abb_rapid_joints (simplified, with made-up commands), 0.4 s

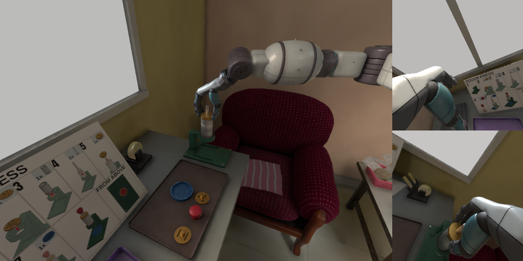R joints 130 105 -108 111 61 -62 44, 528 -711 219, 0 1 -100, 85 -52 0, 46, tips 22 24 153, 34 90 155, 9 90 154. L joints 118 20 -65 94 60 -103 64, 761 -53 504, 0 0 -100, -100 0 0, 119, tips 22 14 152, 30 -130 154, 6 -130 154. Torso joints 475. Camera 473 1 584, 12 -84 -53, -99 -14 -1
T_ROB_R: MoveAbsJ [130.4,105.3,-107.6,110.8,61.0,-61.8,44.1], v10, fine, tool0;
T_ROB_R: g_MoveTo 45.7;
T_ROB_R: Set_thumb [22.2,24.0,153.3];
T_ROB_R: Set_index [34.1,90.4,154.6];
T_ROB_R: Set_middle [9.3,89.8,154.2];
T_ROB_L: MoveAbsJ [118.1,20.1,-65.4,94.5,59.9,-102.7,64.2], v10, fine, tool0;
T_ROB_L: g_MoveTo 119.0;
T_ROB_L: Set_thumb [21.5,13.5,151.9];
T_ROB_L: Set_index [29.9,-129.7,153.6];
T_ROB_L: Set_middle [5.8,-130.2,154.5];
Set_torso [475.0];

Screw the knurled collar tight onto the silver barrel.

T_ROB_R: MoveAbsJ [130.1,96.5,-110.3,111.8,50.1,-88.1,92.1], v100, fine, tool0;
T_ROB_R: g_MoveTo 30.8;
T_ROB_R: Set_thumb [24.7,49.5,148.2];
T_ROB_R: Set_index [31.7,77.7,151.8];
T_ROB_R: Set_middle [8.9,79.3,151.2];
T_ROB_L: MoveAbsJ [117.6,20.2,-65.7,94.4,59.7,-102.4,64.2], v10, fine, tool0;
Set_torso [477.3];
